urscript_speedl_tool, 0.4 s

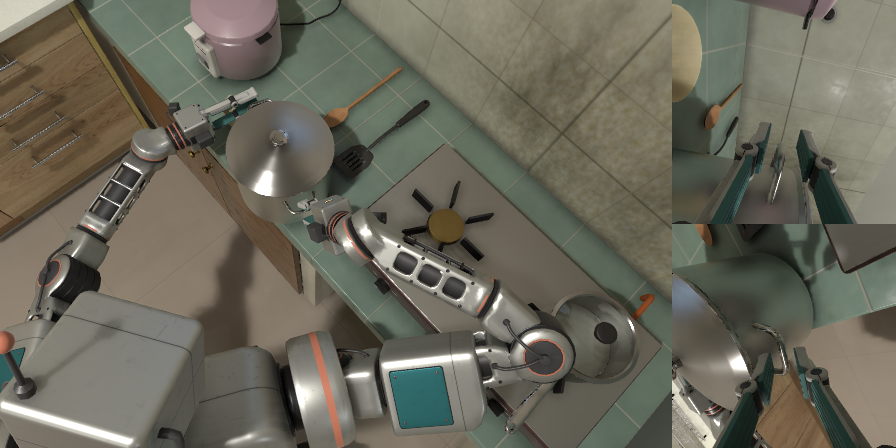R -21 1012 386, -38 80 47, 31 59 -75, 26. L -166 1034 683, 84 0 54, 0 -100 0, 32. Camera 1195, 4 94 34, 100 -4 0

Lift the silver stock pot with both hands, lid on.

speedl(in_tool([0.002, 0.000, 0.028, 0.01, -0.01, 0.01]), a=5) # right
rq_move(210) # right
speedl(in_tool([-0.020, -0.001, 0.021, -0.01, 0.02, -0.01]), a=5) # left
rq_move(198) # left
